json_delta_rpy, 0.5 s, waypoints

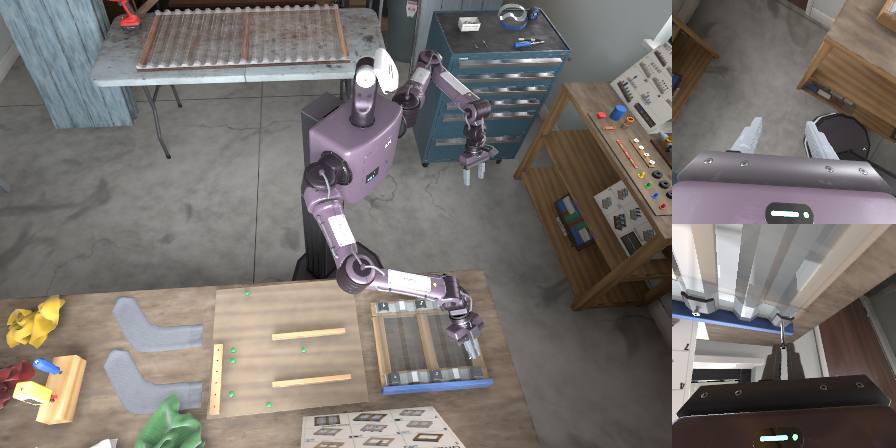R 712 -197 129, 68 -19 -71, 26 96 0, 8. L 356 388 203, 35 -12 -93, -34 -94 -1, 62. Base. Camera 621 -800 1404, -37 44 -82, 76 65 2

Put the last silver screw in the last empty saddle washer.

{"right": {"position": {"x": 1.2, "y": 1.8, "z": -7.8}, "rotation": {"roll": 0.1, "pitch": -0.2, "yaw": 0.5}, "grip": 0.00}, "left": {"position": {"x": -0.6, "y": -1.1, "z": 0.6}}, "base": {"forward": 0.1, "left": 0.0, "turn_left": 0.0}}
